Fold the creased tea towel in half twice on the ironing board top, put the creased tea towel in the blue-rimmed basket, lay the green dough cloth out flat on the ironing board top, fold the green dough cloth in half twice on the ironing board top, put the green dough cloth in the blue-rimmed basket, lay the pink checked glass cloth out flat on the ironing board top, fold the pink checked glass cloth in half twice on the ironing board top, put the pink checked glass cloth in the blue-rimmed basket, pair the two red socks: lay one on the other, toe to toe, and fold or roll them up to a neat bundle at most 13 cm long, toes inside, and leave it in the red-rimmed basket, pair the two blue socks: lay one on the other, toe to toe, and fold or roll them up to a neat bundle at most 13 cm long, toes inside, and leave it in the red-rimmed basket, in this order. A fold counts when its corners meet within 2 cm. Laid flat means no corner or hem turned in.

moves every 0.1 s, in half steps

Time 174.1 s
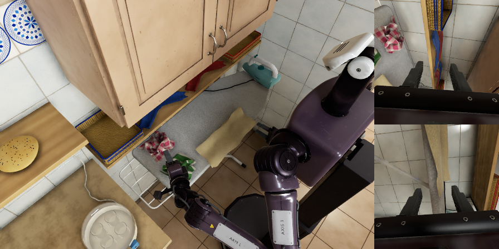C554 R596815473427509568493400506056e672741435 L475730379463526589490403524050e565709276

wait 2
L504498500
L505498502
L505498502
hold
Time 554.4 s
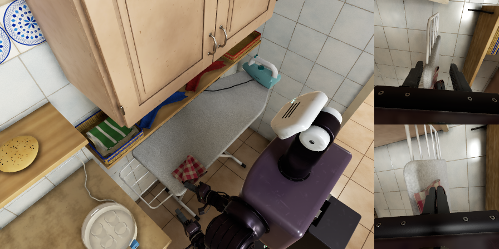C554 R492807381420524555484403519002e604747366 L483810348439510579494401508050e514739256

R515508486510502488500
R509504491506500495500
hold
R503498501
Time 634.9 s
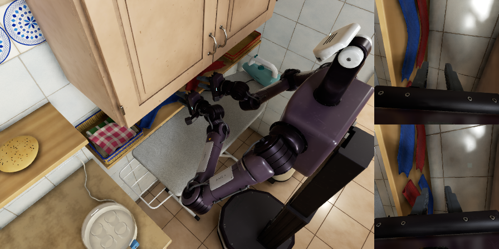C554 R509722476422528556480404519030e623726480 L485722452431527567480404519030e505719331

hold
R504498498503498496500 L501500497496502502500 B500500500
R509500509507496492500 L506502508492504506500
R517504520511496490500 L514502518488506508500
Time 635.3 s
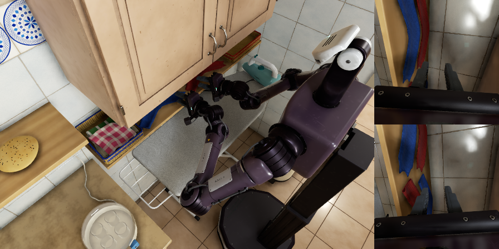C554 R509722475422529555476404516030e625726481 L485722452432528568482404521030e505719332

R521504528512494489504 L516502523485508510503
R521504528514492484500 L515504521482508514500
R520504526516490483500 L514504520480510514500
R520504526516490483500 L514504520480510514500
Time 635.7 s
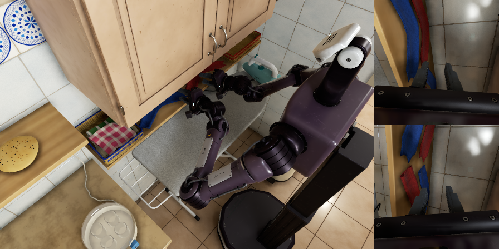C554 R513723483422532554465406504034e634724484 L487723457434531568493407535031e504719336

R520506526516490483500 L514504520482510514500
R521506528516490483500 L514506520481510512500
R522506529516490483505 L515506521480510513505
R521504528516490483500 L515504521480512514500
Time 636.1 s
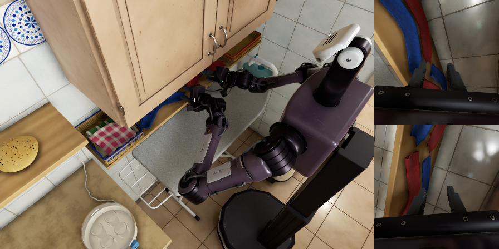C554 R517725489423536553453413490039e643723485 L490725462435535568505413549038e502718341

R521504528518490482500 L514504522480512514500
R519506528518492482500 L513506520480510514500
R519506528515492481500 L514504520480510514500
R520504530515490481500 L514506520480510514500
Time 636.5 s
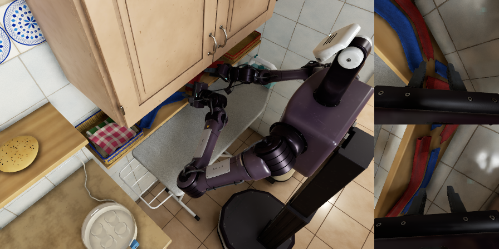C554 R521726496425540552442423475039e650721486 L492726467437538568519423561038e501717346

R521506528518490482505 L514506520480510513505
R521506528518492482500 L514504520480510513500
R519504528516492483500 L513504520480510514500
R519506528516490483500 L512506519480510514500
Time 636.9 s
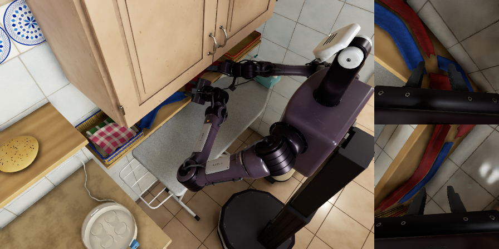C554 R525728503427543552434435461039e654719487 L495728472438542566532436570043e501716352

R519506528518490482500 L514504520482512514500
R522504529518490482500 L512504519481512512500
R521504528515492481505 L512504519480510513505
R519504528515492481500 L512506519480510514500
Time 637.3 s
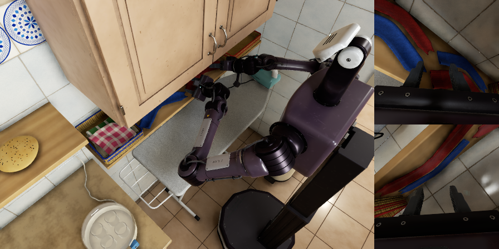C554 R530729510429547553429451449049e657715489 L497729477439546565544452576048e502717357

R517504529516490483500 L512506519480510514500
R520504530518490482500 L512506519480510514500
R521504528518490482500 L512504519480510514500
R521504528516492483500 L512504519481510512500
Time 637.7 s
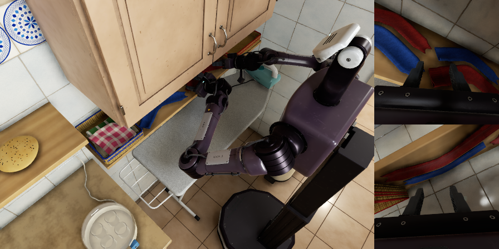C554 R534731518432550554428469438049e660710491 L500731482438548562555469578048e503716364

R519504528516492483507 L512504519481510512507
R519504528518490482500 L511504517480510514500
R519504528518490482500 L511504517480510514500
R517502525514492484500 L510504515483510511500
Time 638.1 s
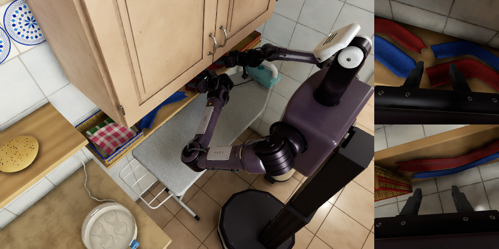C554 R538732525435552556430487430056e663706493 L502732487438551559563488577048e505716370

R515502521512494485500 L509502513485508510500
R512502514510494488500 L507502510488506508500
R510500511507496492500 L505502504492506506500
R505498504504498495500 L503500501496504505500
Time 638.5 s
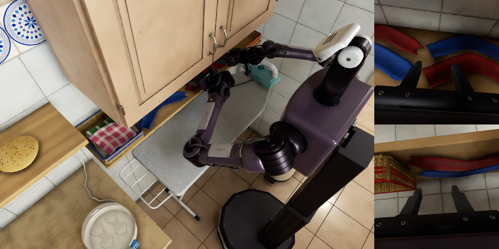C554 R541733529437553557432499427056e664703493 L504733490438553558568499574055e506715374

hold
R500498496
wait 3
L498498496
R500498496 L497498495
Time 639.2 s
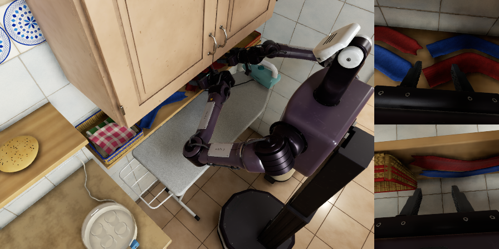C554 R541733530438553557432500426056e664703493 L503733491438553558568500573055e506715374

hold
hold
R500496496
hold
R496506506498500496494 L495506503495500496495
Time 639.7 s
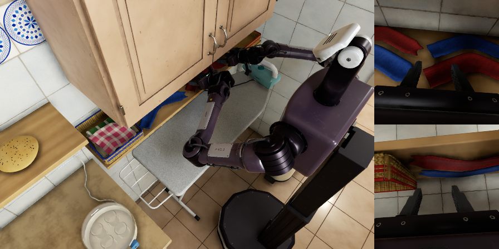C554 R541733529438553557432500426056e664703493 L503733490438553558568500573055e506715374

R489520522490500489500 L485520514490500489500
R485532528486500485488 L481532521487500484488
R485538523485500483500 L484538517484500481500
R491540513486500485500 L489542510486500485500
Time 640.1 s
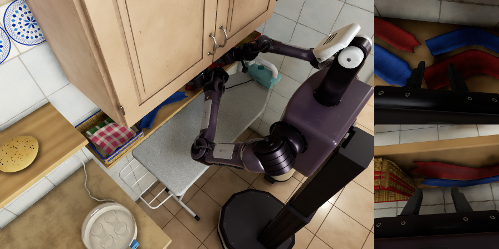C554 R538740535444564552432500426046e655707495 L500740495444565552568500573043e515722379

R496542505489500488500 L496544505490500489500
R499532498494500492500 L497532499495500494500
R501512497 L500514496498500496500
hold
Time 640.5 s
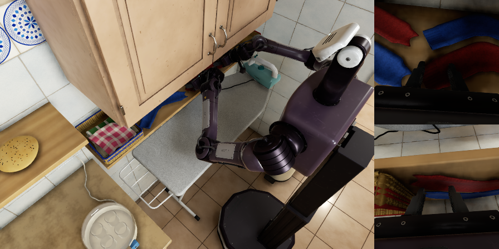C554 R537747537448571548432500426044e650708495 L499747496448571548568500573043e518724381

hold
hold
R498500496
R498502496 L500500496
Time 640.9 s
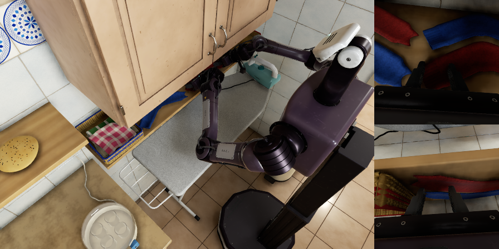C554 R537747537448571548432500426044e650708495 L499747496448571548568500574043e519724381

R500504496 L500502496
R502506495
R503506496 L501500497
R501504497 L501502497
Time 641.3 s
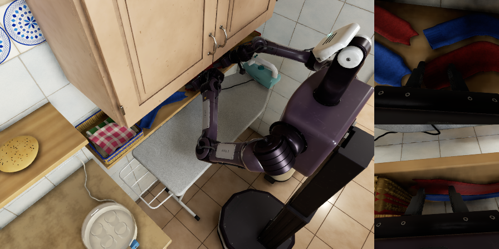C554 R537749536448571548432500426044e651709494 L499748496448571548568500574043e518724381

R501506497
R500506496 L500500496
R500508496 L500502496
hold
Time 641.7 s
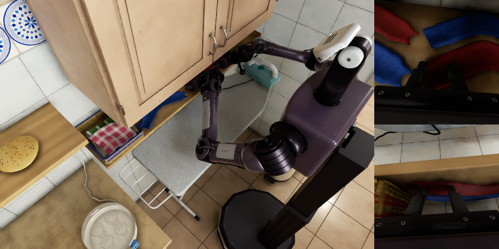C554 R537749537447570548432500426044e651709494 L499748496448571548568500574043e518724380

L499502498
R501510497 L499502498
L501502497
L501502497
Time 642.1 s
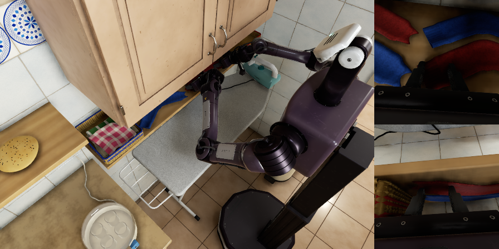C554 R537749537447570548432500426044e651709494 L499749496448571548568500574043e518724380

L499502498
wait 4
L499502498
R502510495 L501502497
L502502495
R505510493 L504502494
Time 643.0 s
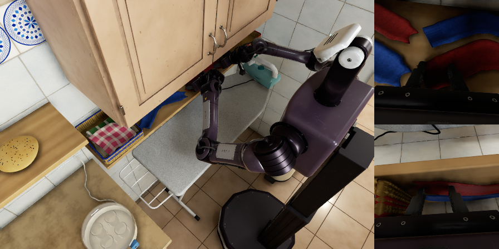C554 R537749537447570548432500426044e651709494 L499749496448570548568500574043e518724380

R508510489 L505502493
R510510488 L506502490
R512510487 L509502487
R515510486 L511502486
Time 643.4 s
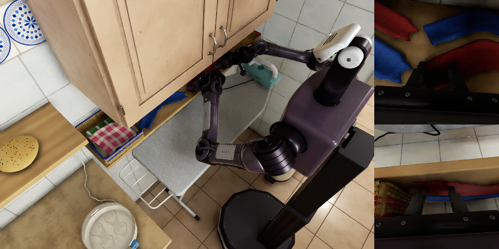C554 R538749535447569548432499426044e653709494 L500749494448570548568500573043e518724379

R514510484 L512502487
R513510486498500496500 L510504488
R511510490
L502502495
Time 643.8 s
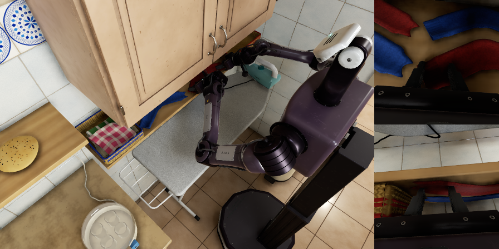C554 R540749533447570548432500426044e655708494 L502749493448570548568500573043e518725378

hold
hold
R504492494503500501500 L501486493502500504500
R501476488505500504500 L500468491505500506500
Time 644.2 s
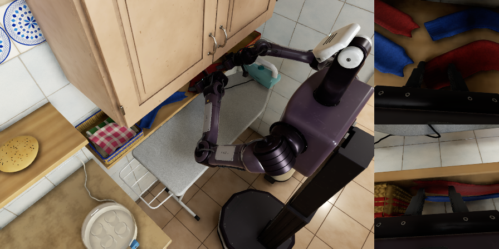C554 R541748533447569549432500427044e656708494 L502747492447569549568501573043e517725377

R487458484506500508500 L488456486509498509500
R475452477509500509500 L475454477510496511500
R459456463509500509500 L458458465509496509500
R444464452509500509500 L443464455509496509500
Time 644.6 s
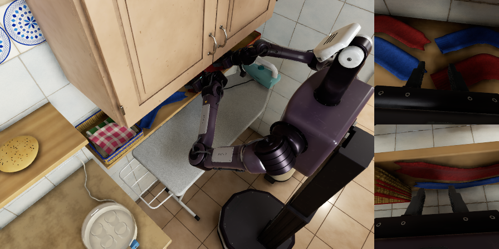C554 R534739527442562553432500426044e653708494 L496738487441561552566500575043e511722372

R438472449509500509500 L433472449509496509500
R436478449509500509500 L432478450509496509500
R442486451508500507500 L438486453505496506500
R445492454505500504500 L442492457503496505500
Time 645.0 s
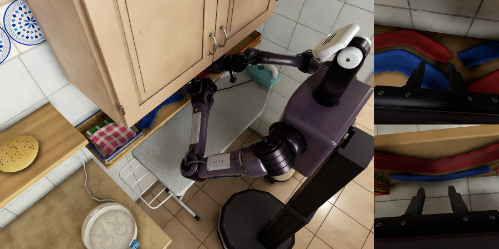C554 R519735516439555557432500426044e643712494 L481734476436555553564500577043e504719360

R447494457 L445496458e496504462
R445496458501500502500 L444498461500496500500
R443496459 L442498462
R442496460 L440498461500496500500
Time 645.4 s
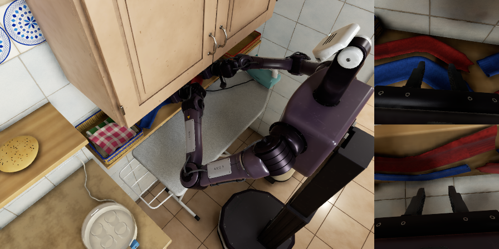C554 R507735508438554557432500427044e630713492 L468734468434555552562500579043e504720352

R441498463 L441498463
R442498465 L440496466501498502500
R440496466 L440498466500496500500
R438496466 L440498466500496500500
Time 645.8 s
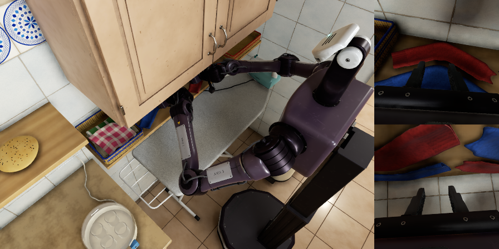C554 R492734500438554557432500427044e615712489 L454733461433555550560500580043e503719346

R438498466 L439498468500496500500e499498489
R437498469 L437498469
R437498469 L438498471500498500500
R438496471 L436496472501496502500
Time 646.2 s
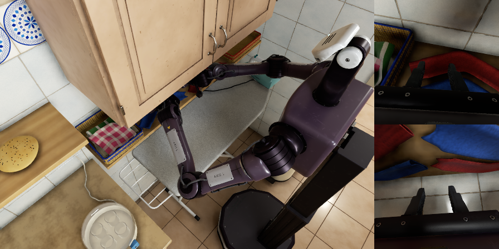C554 R477734493439554557432500427044e601709483 L438734454432555549558500582043e503718343

R450496476 L450496476
R467498483 L467496483500498500500
R487498493 L485496492
hold
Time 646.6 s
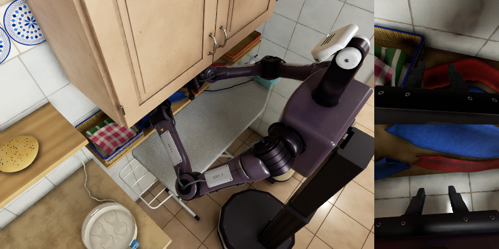C554 R470734490439554557432500427044e593706479 L431734451431555548557500582043e501716342

R505498502
R504498500
hold
hold
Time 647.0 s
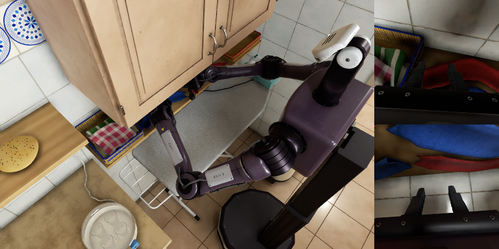C554 R470734491438554557432500426044e593706479 L432733451431554548557500582043e501716342

hold
R505498502 L504498500
hold
hold
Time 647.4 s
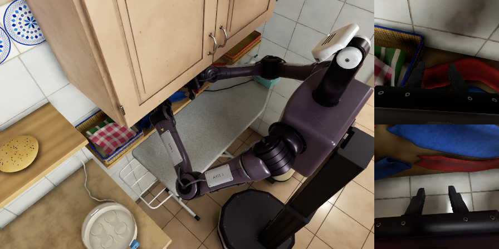C554 R470734491438554557432500426044e593706479 L432733451431554548557500582043e501716342

hold
L504498500
R501502502498500496500 L502502504497498495500
R495508507494500492500 L496508509492496488500
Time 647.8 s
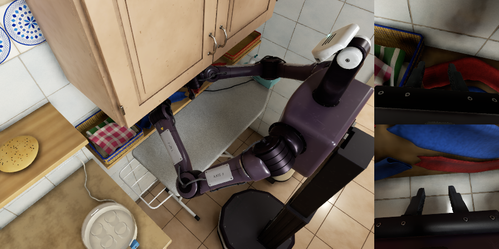C554 R470735491439556556432501426044e592706478 L431734452432557546556499583043e501717343

R493514513491500491500e480508474 L493516513487496484500
R496522513488500490500e480506474 L495522512487496480500
R497526508488500490500e477498478 L498526510487496480500
R498524505490500489500e476494479 L500528509488496481500
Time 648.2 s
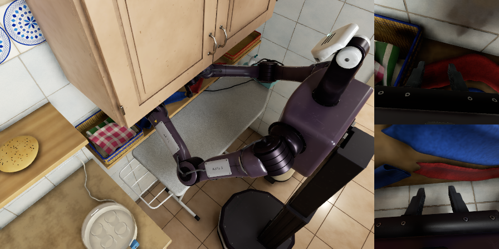C554 R468740494444565551432500426044e589707474 L429740455440571538553499585043e502717356

R500528504493500490500 L499532507489498483500
R499534503494500492500 L499536503490498485500
R501528502495500494500 L501530502492500488500
R503512501 L503512501
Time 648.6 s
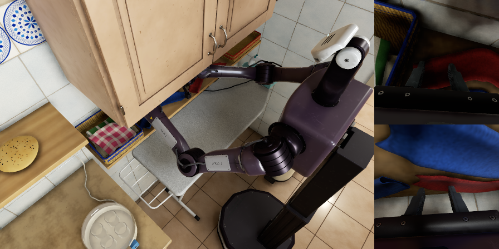C554 R466747494448571548432501426044e585707470 L428747456448579533553500585043e502715364

hold
hold
hold
hold
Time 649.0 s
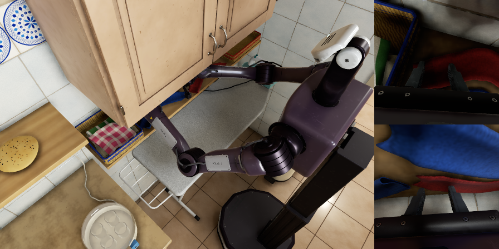C554 R467747494448571548432501426044e585707470 L428747455448579533553500585043e502715364

R505498502 L504498500
R505498502 L505498502
hold
hold
L506496499
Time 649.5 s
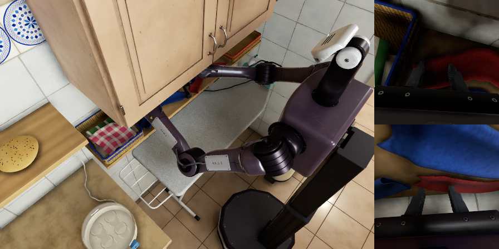C554 R467747495448571548432500426044e585707470 L428747456448579533553500585043e502715364

hold
R504500500
R504504500 L504500500
R504506500 L504502500
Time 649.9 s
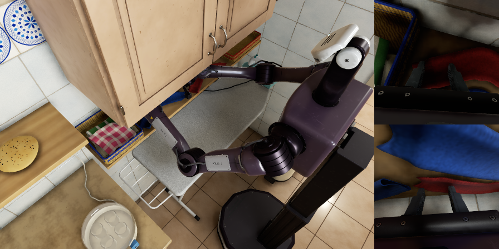C554 R467748495448571548432501426044e585707470 L429747456448579533553500585043e502715364

R504506500 L504502500
R504506500
R504506500 L504500498
R504506500 L504500498
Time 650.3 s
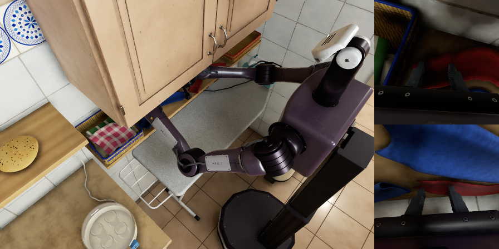C554 R467749495448571548432500426044e585707470 L429748456448579533553500585043e502715364

R504508500 L504502500
R504510500 L504502500
hold
L502502499
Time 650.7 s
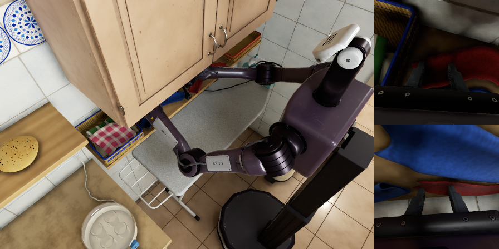C554 R467749495448570548432500427044e585707470 L429749456448579533553500585043e502715364

hold
L502502499
hold
L503502501
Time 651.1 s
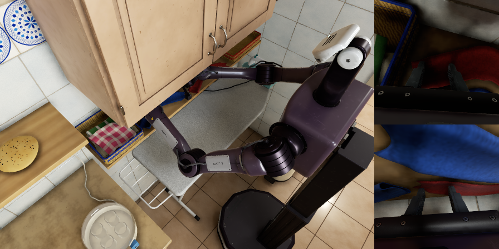C554 R467749495448570548432500427044e585707470 L429749456448579533553500585043e502715364

L503502501
R504508500499500498500
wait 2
R504510500499500498495 L504502498500500500496
L504504498
hold
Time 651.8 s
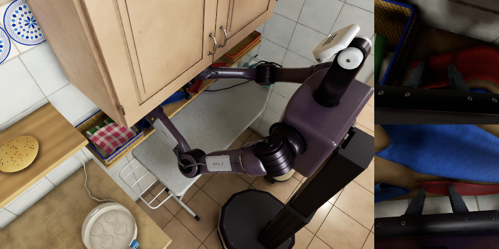C554 R467749495447570548432500427040e585707470 L429749456447578533553500585041e502715363

R504508500
hold
R505510502 L503506501
R504510500499500498496 L503506501500500500495
R504510498 L504504503
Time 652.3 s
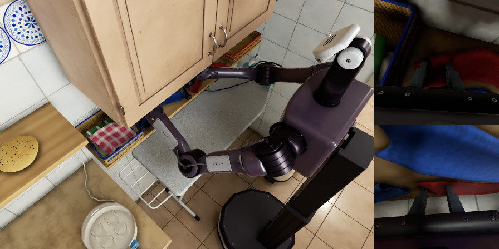C554 R467749495447570548432500427035e585707470 L429749456447578533553500585035e502715363

R501510497499500498495 L505506504499500498496
R501510497 L505506506
R501510497499500498495 L507506505499500498495
R500510496 L507504505
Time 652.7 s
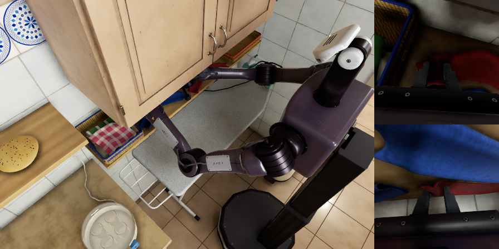C554 R466749494447570549432500427025e585707469 L429749456448579533553499585026e502715364

R501510497499500498496 L506504504500500500495
R501510497 L505506506
R501510497499498498496 L505506504499500498496
R500510496 L507506505
